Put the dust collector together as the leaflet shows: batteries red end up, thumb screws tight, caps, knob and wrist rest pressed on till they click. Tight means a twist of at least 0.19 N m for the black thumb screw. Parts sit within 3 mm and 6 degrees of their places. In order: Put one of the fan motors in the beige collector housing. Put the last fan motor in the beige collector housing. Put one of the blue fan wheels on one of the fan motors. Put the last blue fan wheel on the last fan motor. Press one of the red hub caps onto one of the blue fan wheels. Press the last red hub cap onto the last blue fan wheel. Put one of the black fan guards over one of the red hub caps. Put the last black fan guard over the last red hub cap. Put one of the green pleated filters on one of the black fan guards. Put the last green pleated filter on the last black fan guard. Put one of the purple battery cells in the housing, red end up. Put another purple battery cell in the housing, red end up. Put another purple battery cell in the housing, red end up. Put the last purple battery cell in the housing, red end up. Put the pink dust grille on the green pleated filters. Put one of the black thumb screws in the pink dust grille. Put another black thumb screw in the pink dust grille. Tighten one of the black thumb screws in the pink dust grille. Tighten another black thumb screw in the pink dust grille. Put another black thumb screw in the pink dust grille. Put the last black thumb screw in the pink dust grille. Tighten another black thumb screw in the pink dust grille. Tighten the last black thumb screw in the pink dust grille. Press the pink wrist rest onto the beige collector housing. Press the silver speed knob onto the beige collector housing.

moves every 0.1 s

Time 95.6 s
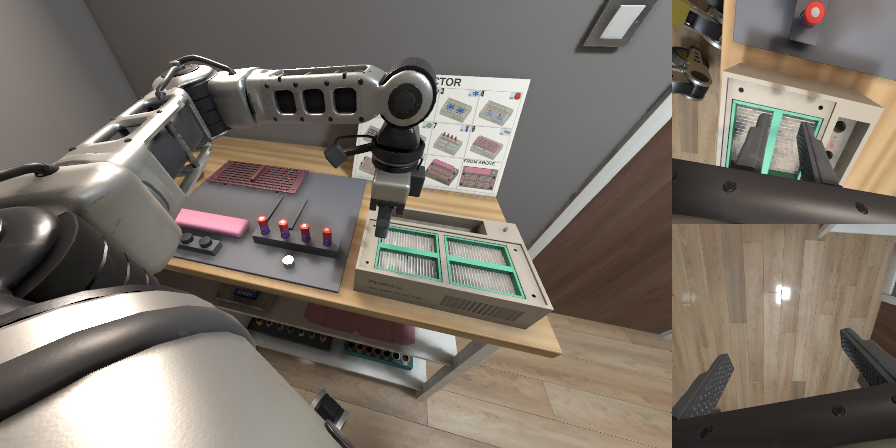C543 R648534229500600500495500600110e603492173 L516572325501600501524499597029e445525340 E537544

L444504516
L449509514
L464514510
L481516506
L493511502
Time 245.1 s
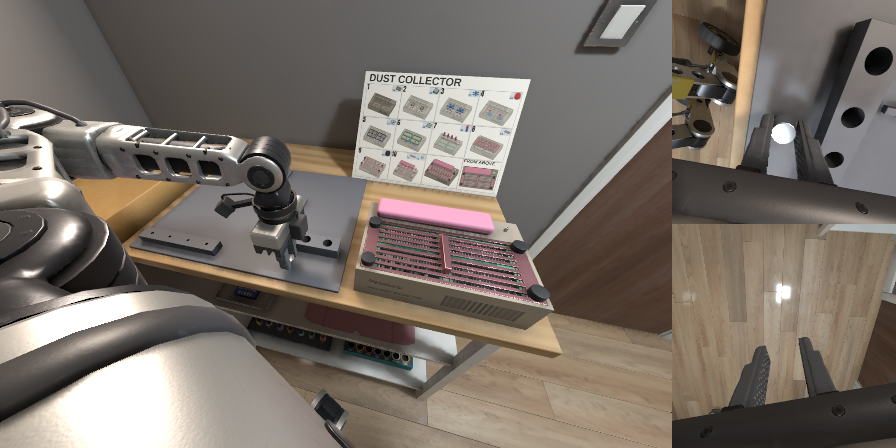C543 R648534229500600500496500600031e612510174 L475592323500600500524500597023e403531318 E537544

L528472506500498500500
L544472510500496500500
L553474511500496500500e553493538
Re500499500 L556475511500496500500e557489532
L556475511500495500500
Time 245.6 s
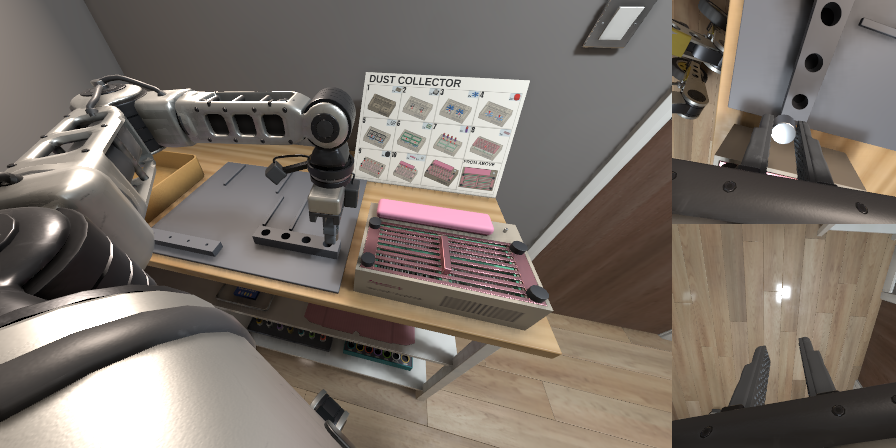C543 R648534229500600500496500600031e612510174 L499578328500600500517501599023e425528334 E537544

L556476511500495500500
L557478511501496499500
L558481512501496499500
L559484512500496499500
L560488513500496500500
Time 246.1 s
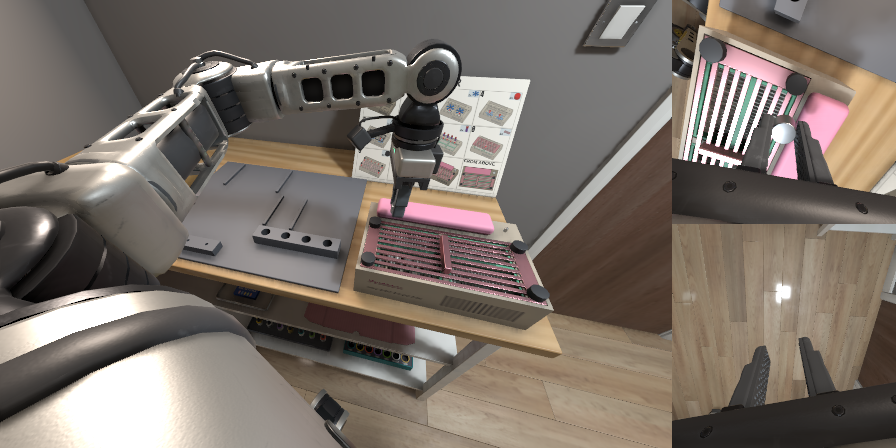C543 R648534229500600500496500600031e612510174 L530568334500600499509501600023e456523340 E537544

L561492513501495500500e559491493
L561496513501495499500e558492488
L560500513501496499500e558497483
L557503513501496499500e557499478
L547504511501496499500
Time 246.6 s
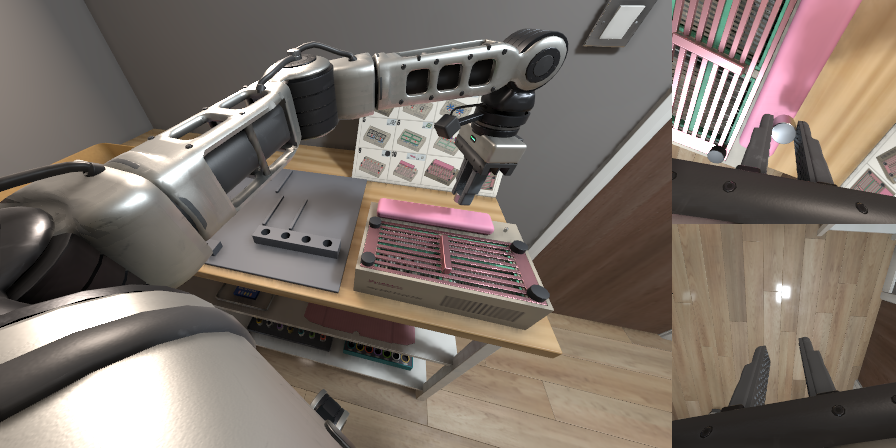C543 R648534229500600500496500600031e612510174 L561567340499600499501501600023e488520333 E537544

L534503508
L518502505501499499500
hold
hold
hold
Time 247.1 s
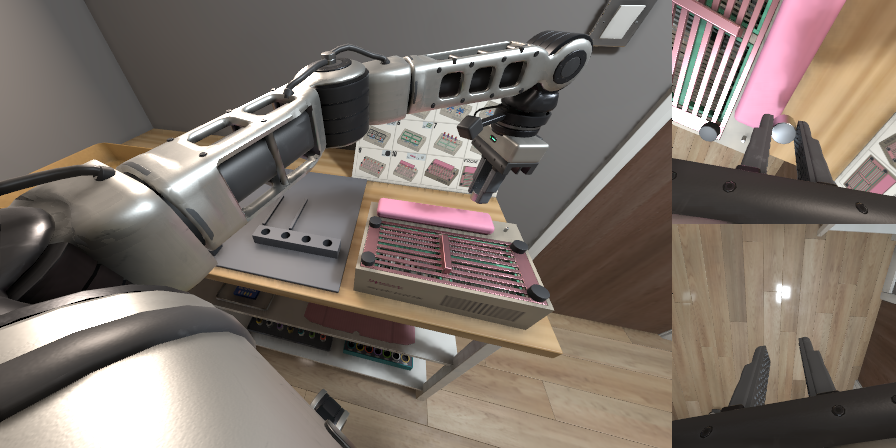C543 R648534229500600500496500600031e612510174 L568567341500600500499500600023e498521327 E537544

hold
hold
B500500495
B500500481
R500500499 B500500464
B500500455
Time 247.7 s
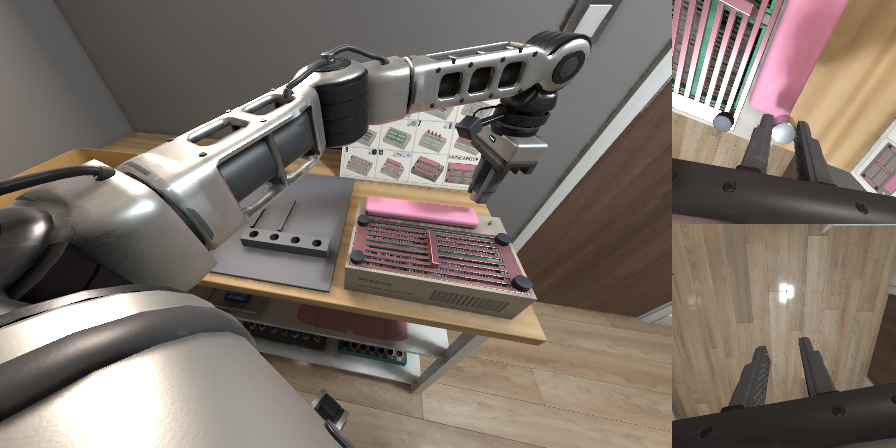C543 R648534228500600500496500600031e613510176 L568567341500600500499500600023e496521327 E537544

L501500499 B500500459
R500500500 B500500474
hold
R500500502 L499500501
hold
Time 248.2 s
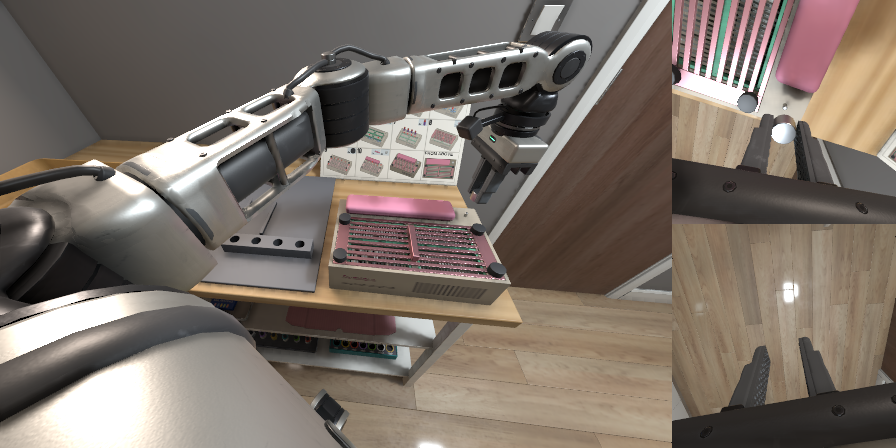C543 R648534229500600500496500600031e612510174 L568567341500600500499500600023e498521327 E537544

R500500500
hold
hold
hold
L499510500
L498519500
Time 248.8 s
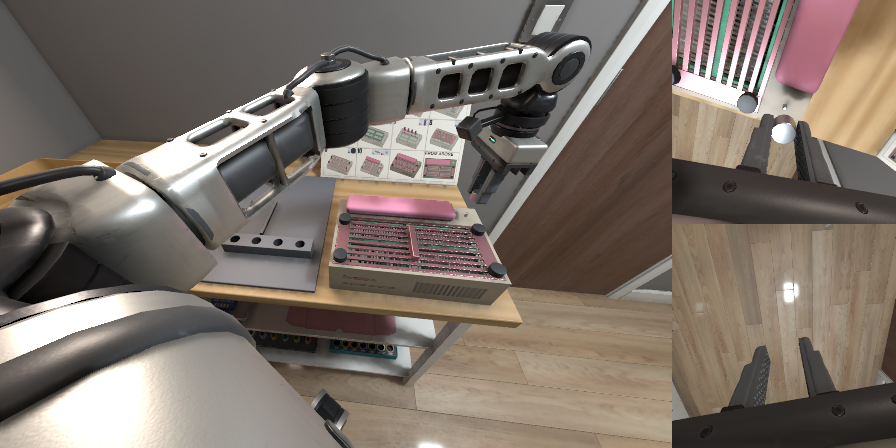C543 R648534229500600500496500600031e612510174 L568568341500600500499500600023e497521328 E537544

L498521500
L499516500
L500512500
L500509500
L500509500
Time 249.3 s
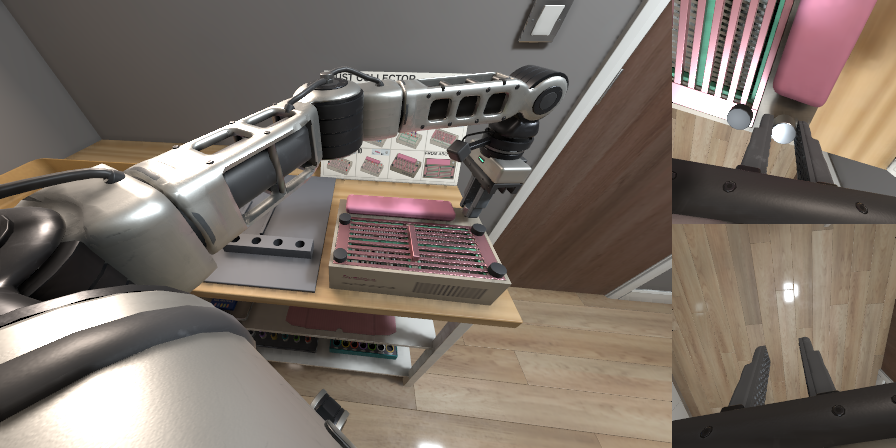C543 R648534228500600500496500600031e612510174 L567577341500600500499500600023e496526329 E537544

L500511500
L500515500
L500513500
L500510499
hold
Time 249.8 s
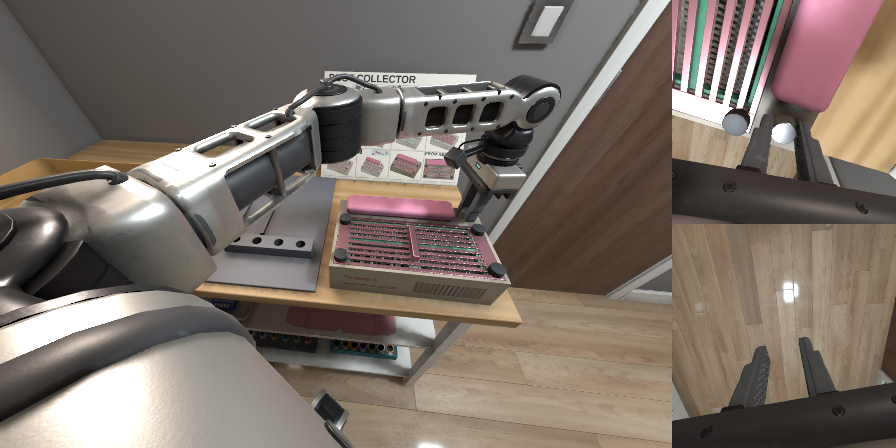C543 R648534229500600500496500600031e612510175 L567579342501600500499500600023e496527329 E537544

L500505499
L500501499
L500499499
hold
hold
L500499499500500500510
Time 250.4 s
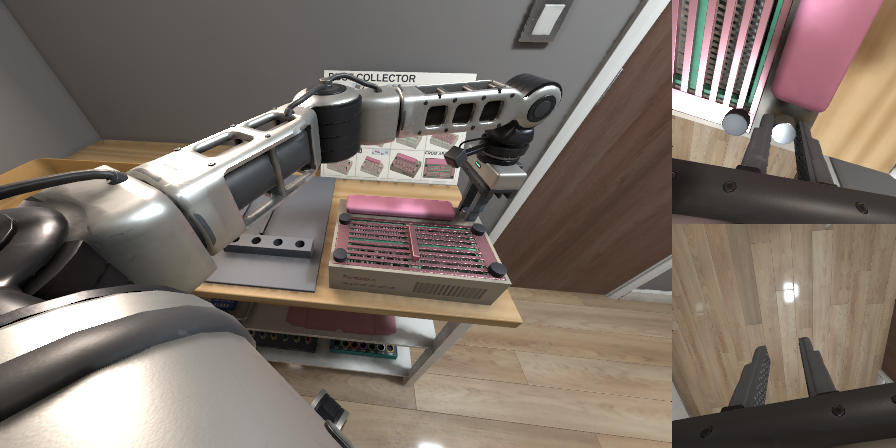C543 R648534228500600500496500600031e612510174 L567579342500600500499500600023e496527329 E537544

hold
hold
hold
L500493501
L500480500
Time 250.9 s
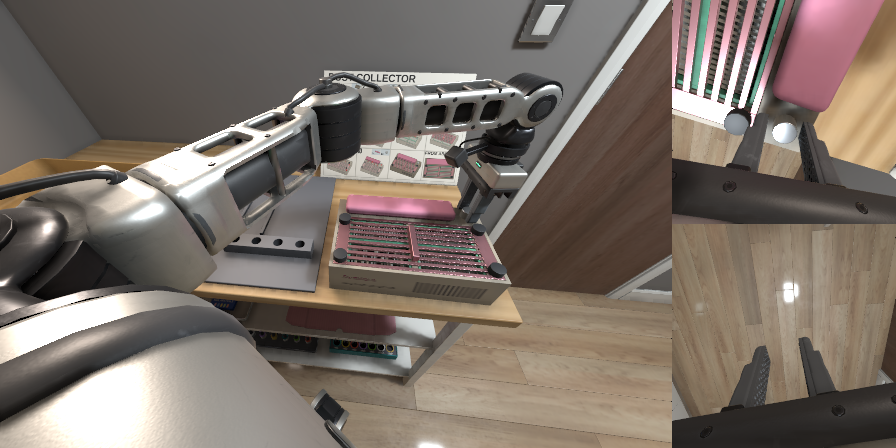C543 R648534229500600500496500600031e612510174 L567578341500600500499500600033e496527329 E537544

L499465499
L497454498e500473497
L489453492500500500508
L477460484
L465471477500500500508
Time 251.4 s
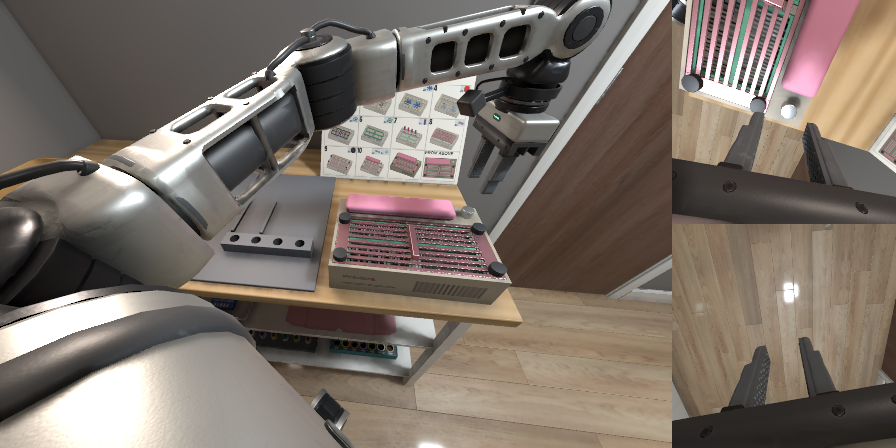C543 R648534228500600500496500600031e612510175 L562556338501600500499500600041e491515330 E537544

L458480472
L455485470499500501508e459494515
L456486470e459486510
L462489474499500501503e467485505
L472493481e477492503
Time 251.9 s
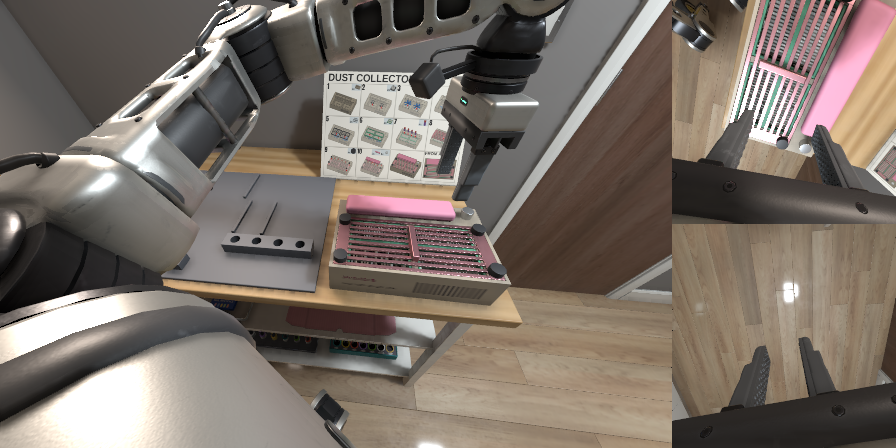C543 R648534228500600500496500600031e612510174 L541548323501600501499499600060e471510336 E537544

L484496489
L493498495
hold
hold
hold
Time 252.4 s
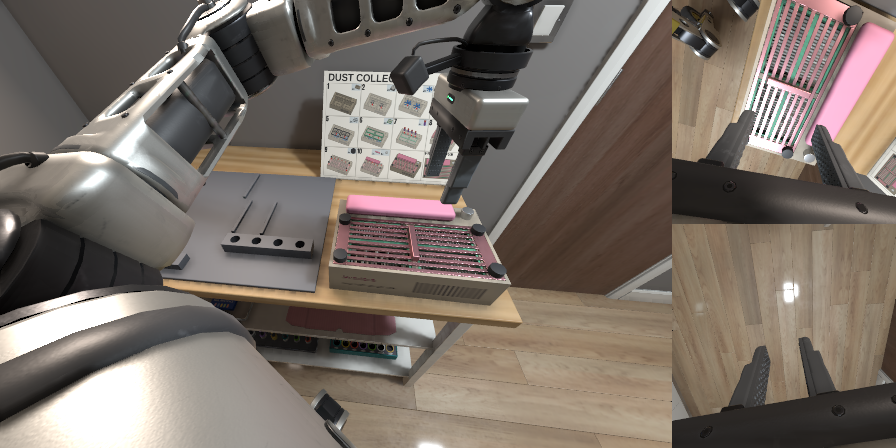C543 R648534229500600500496500600031e612510174 L536547320500600500499500600060e468509337 E537544

hold
hold
hold
hold
hold
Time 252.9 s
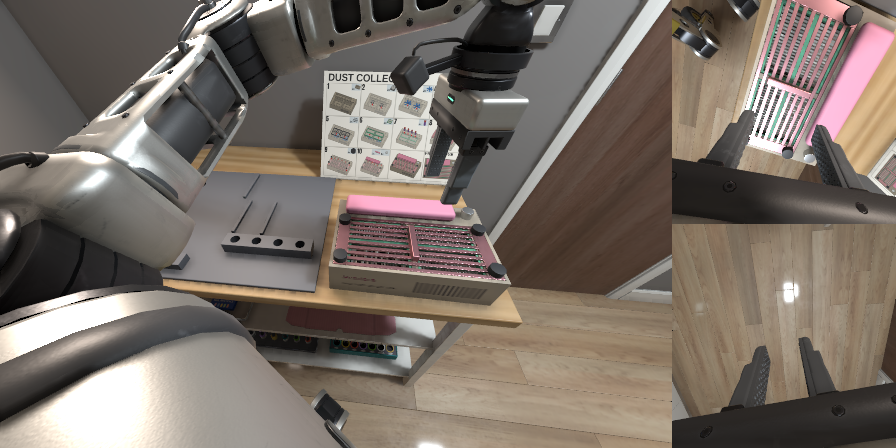C543 R648534228500600500496500600031e612510174 L536547320500600500499500600060e468509337 E537544

done
